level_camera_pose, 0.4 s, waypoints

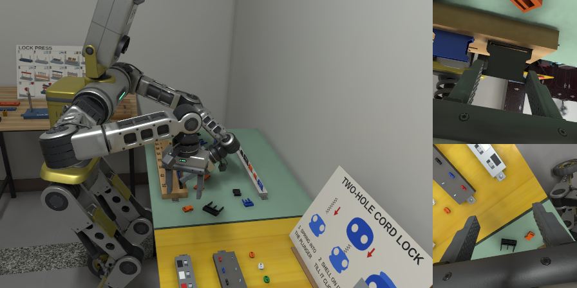R -46 568 831, 0 100 -1, -98 0 21, 70. L -74 725 1165, -79 59 -18, 21 -2 -98, 56. Base. Camera 790, 3 45 89, 100 -7 0
R489642458500600499402500521070 L482681541421559482521498402056 B500500500

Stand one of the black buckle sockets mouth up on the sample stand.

L483683541416550481522500402046
